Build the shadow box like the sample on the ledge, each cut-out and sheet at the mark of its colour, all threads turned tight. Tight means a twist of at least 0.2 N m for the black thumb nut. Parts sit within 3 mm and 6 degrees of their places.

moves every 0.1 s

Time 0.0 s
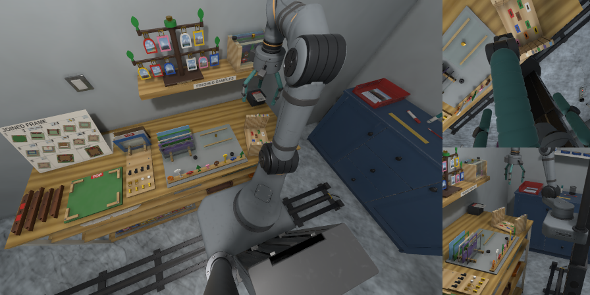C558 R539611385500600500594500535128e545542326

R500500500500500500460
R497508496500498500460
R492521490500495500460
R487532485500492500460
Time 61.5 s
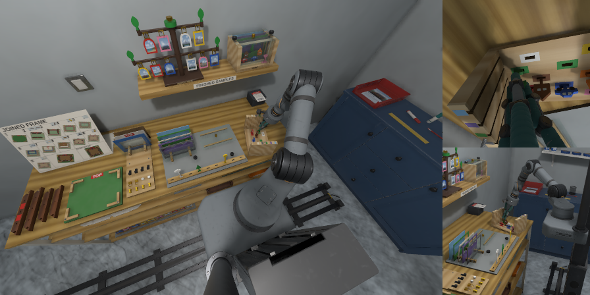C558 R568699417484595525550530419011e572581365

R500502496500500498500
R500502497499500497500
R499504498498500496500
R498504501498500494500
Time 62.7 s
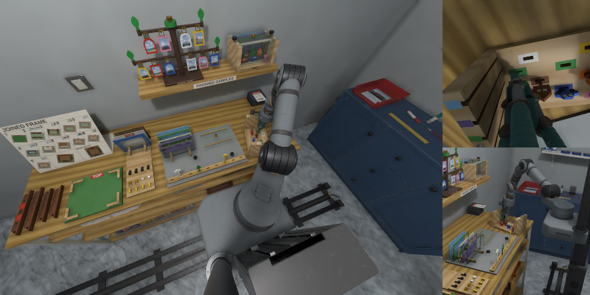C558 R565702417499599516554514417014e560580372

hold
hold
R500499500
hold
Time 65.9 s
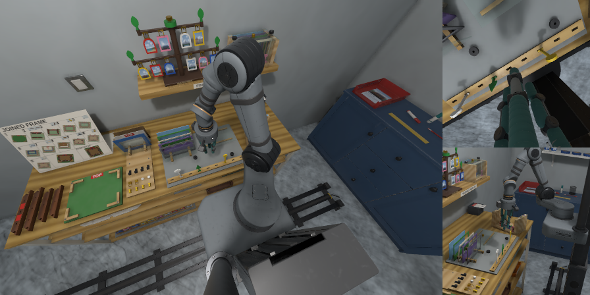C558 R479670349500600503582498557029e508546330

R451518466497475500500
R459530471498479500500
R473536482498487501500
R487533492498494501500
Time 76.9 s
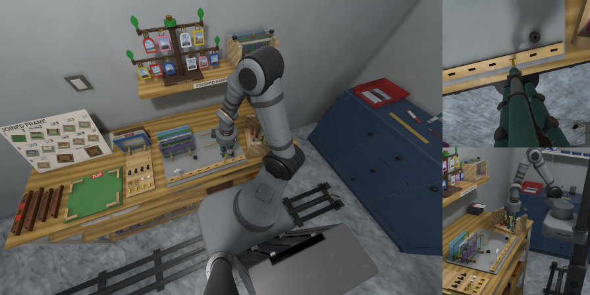C558 R504680352500600500564500577029e522553335

R500502500
R500510500500501501500
R500519500
R501522499500500501500
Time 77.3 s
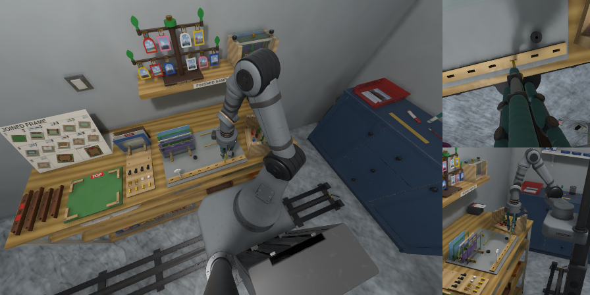C558 R504684352499600500565500576029e520555337

R500520500
R500512500
hold
hold
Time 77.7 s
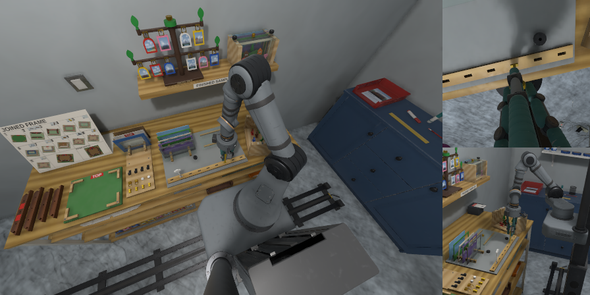C558 R504690352499600500564501577029e517560340

R501500499500500500472
hold
R500500500
hold
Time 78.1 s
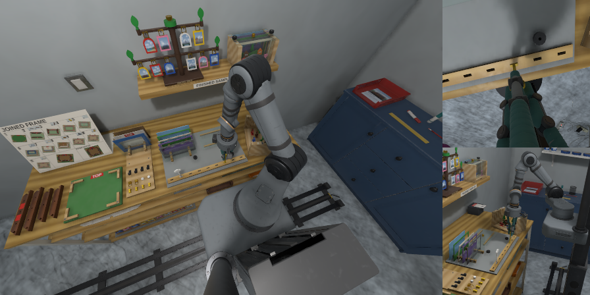C558 R504690352499600500564501577019e517559340

hold
hold
hold
hold
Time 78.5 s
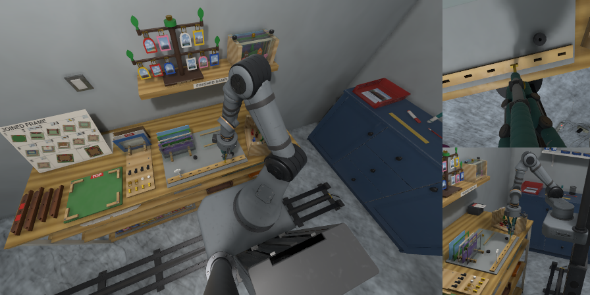C558 R504690352498600501564501577012e517559340

hold
hold
R500486499
R500470499
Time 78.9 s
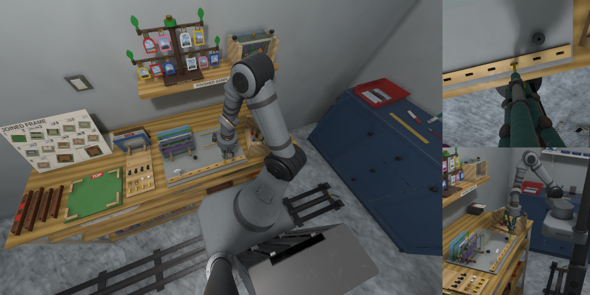C558 R504686352499600500564501577011e518558339

R500455500
R502445501500501500500
R508442504500505500500
R515443509499511500500
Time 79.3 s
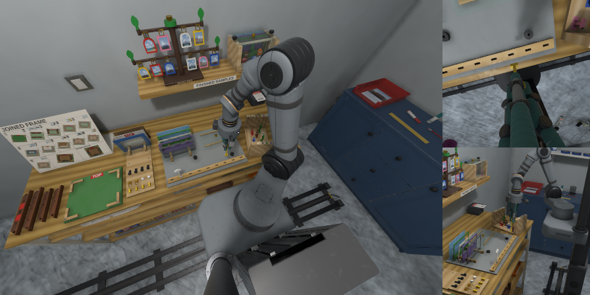C558 R507662353498600501568501573011e532545326

R528454516497521501500
R541467523496530501500
R549482527496536501500
R554493529495539501500
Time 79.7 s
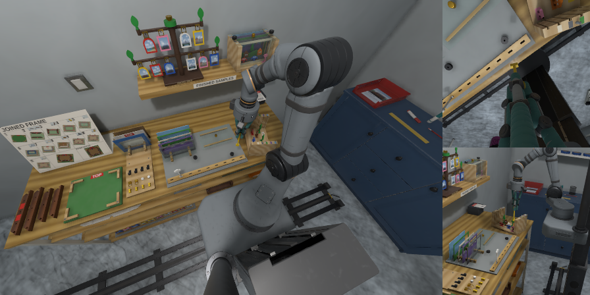C558 R524650363494600496593507535011e545542321

R556499530495540501500
R555500531495540500500
R555501531495540499500
R555501530494540499500e527514526
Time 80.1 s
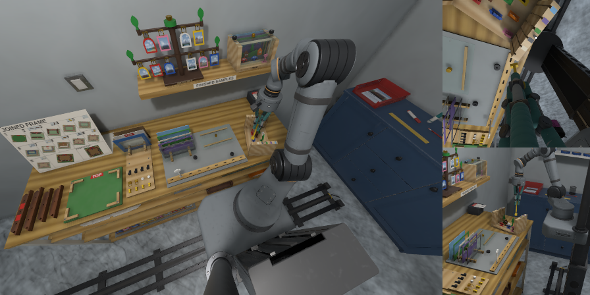C558 R548650376489599491597508476011e554546331

R556501530494540499500e529516528
R556504528493539498500e529520530
R551515526493536498500
R545528522494533498500
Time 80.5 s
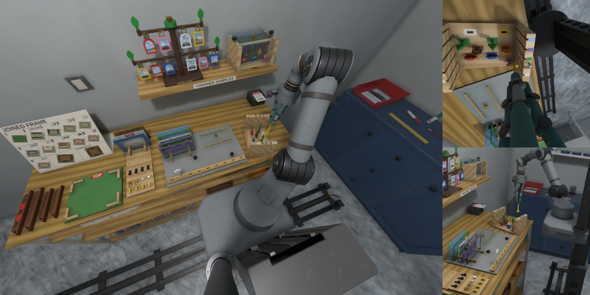C558 R568653387485598487573502431011e567556344

R531544512496523498500
R516554503499511498500
R505555497501504498500
R501551495
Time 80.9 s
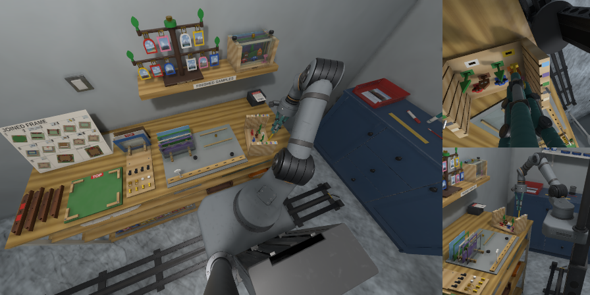C558 R577677389484598486555497417011e575567354

R499542497
R499529499
R499516500
hold
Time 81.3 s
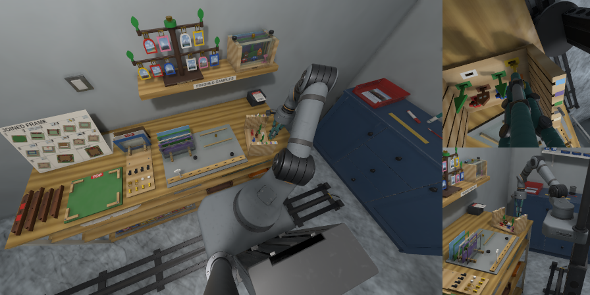C558 R577688388484598487555498417011e576574358

R500500500500500500500
hold
R500500500
hold
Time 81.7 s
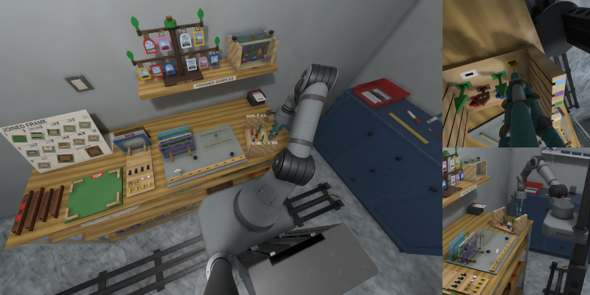C558 R577688388484598487555498417011e576574358

R500502500
R500504501500499499500
R500504502
R500502501
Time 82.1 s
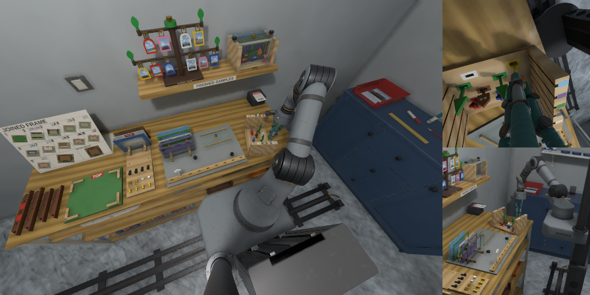C558 R577689389485598487556497417011e576575359

R501501500
R503501499
R504501500
R504501501
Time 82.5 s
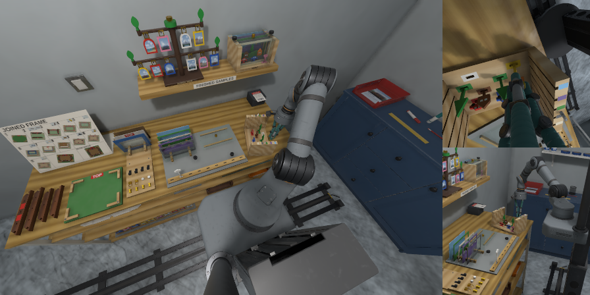C558 R578689389485598487556497417011e576575359

R502501502
R501501503
R499500503500500498500
R498501502500500497500
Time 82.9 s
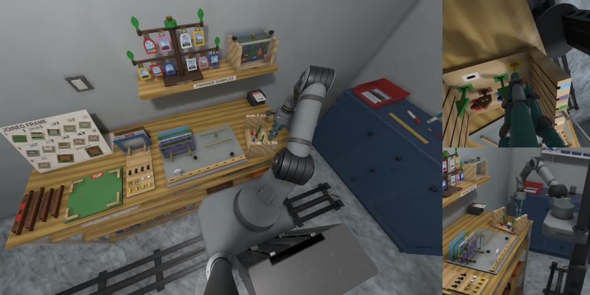C558 R578689389486598486556496417011e576576360

R496502500502500495500
R495502498503500494500
R496501499502500496500
hold
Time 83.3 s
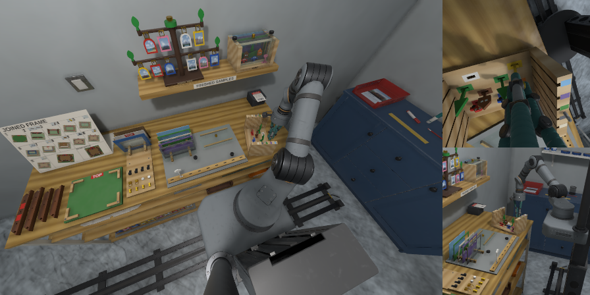C558 R576690389492599489556495417011e573573360

hold
hold
R498501498502500497500
R496503497504500495500
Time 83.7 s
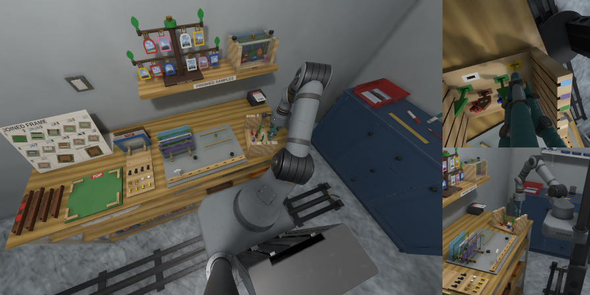C558 R575691388495599490555495417011e571573359

R495503496505500495500
R496503495505501496500
R497502495504501497500
R497501496504500497511
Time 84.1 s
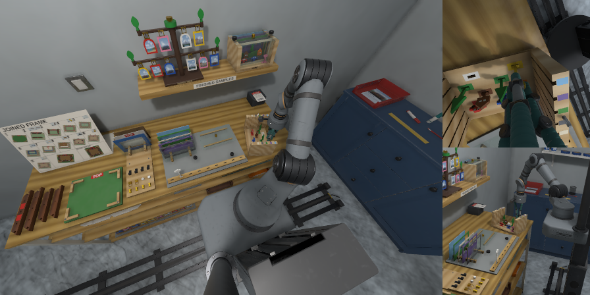C558 R574691387501600499554499416011e568568357

R498501497
hold
hold
hold
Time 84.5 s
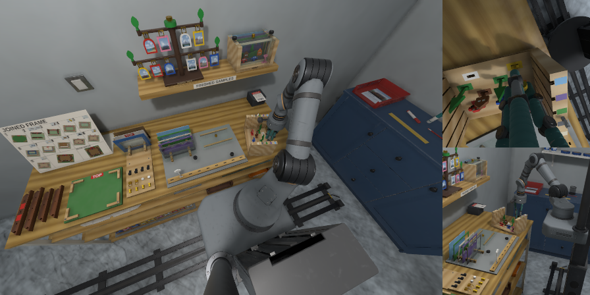C558 R573692386502600499555499416022e567568356

hold
hold
R500488502
R499474505
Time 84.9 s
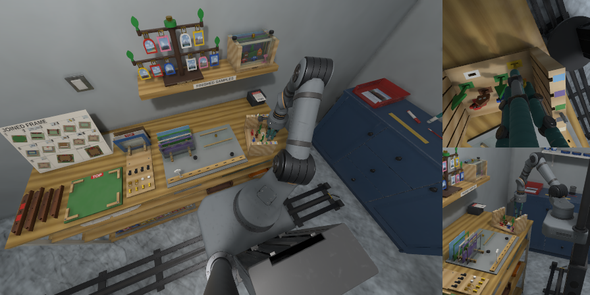C558 R573688386502600499555499416022e567566355

R497463505500499500500
R491458503500496500506e492479478
R474463495500490500500
R458473486499483500500
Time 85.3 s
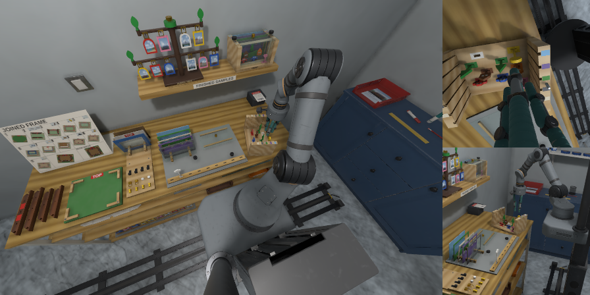C558 R565672386502600500563499422028e562557346

R447486480499480500500
R443496477499478501500
R443500475499477501500
R445500475499478501500
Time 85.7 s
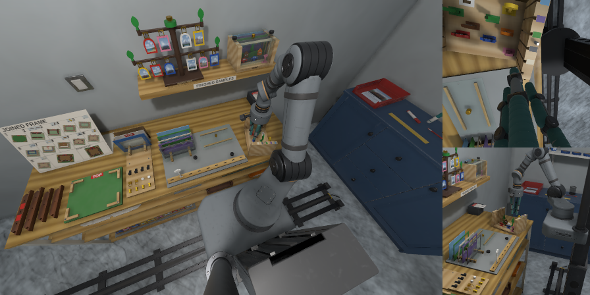C558 R542669376502600500585499447028e549550340

R443500475499478501500
R443500475499478501500
R443500475499478501500
R444500475499478501500
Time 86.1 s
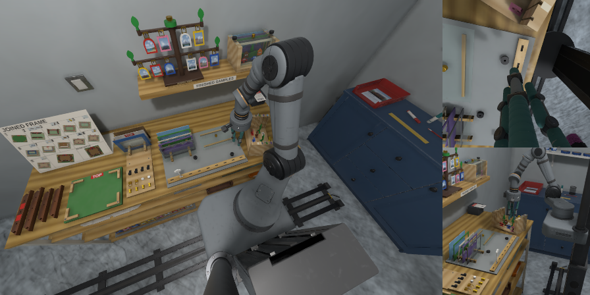C558 R518669365501600500598499478028e536548335

R443500475499478501500
R443500476499478501500
R443500475499477501500
R444500475499478501500e470504491
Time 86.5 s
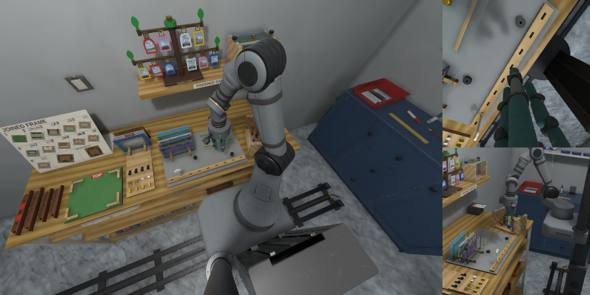C558 R493669353501600500599499512028e520547331

R444500476500478501500e468505491
R444500475500478502500
R443500475499478501500
R443501476499478501500
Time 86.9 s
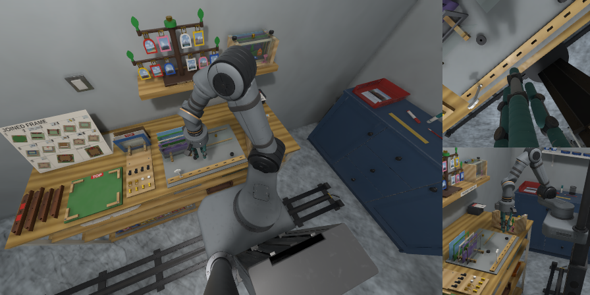C558 R469669342501600500590499544028e505550327

R444501476500478501500
R445502476500478501500
R447509476500479501500
R450518478500481501500
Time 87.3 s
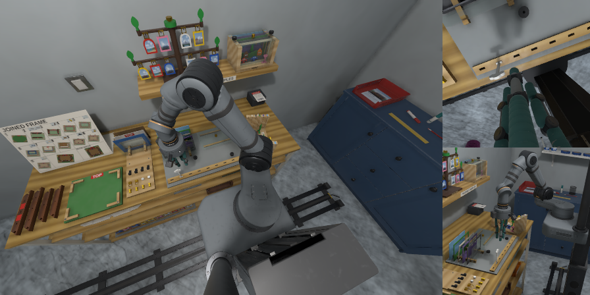C558 R445672332500600501571499570028e487554323

R466524486500487501500
R483525493500493501500
R495516498
hold
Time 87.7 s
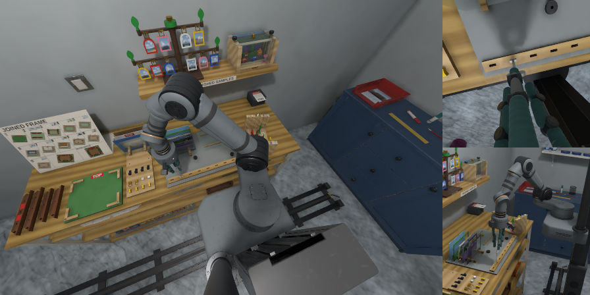C558 R438680328500600501564499577028e475561321

R501500501
hold
hold
hold
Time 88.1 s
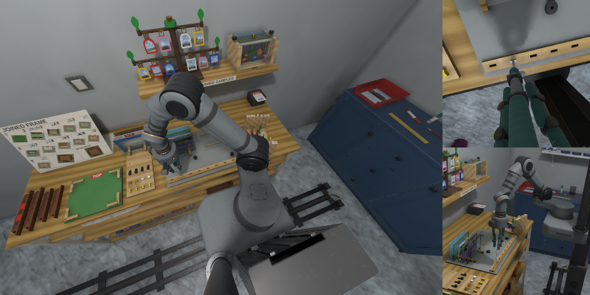C558 R438680329500600501564500577028e475561322

R500510499499500500500
R501519498
R500523499
R500520499
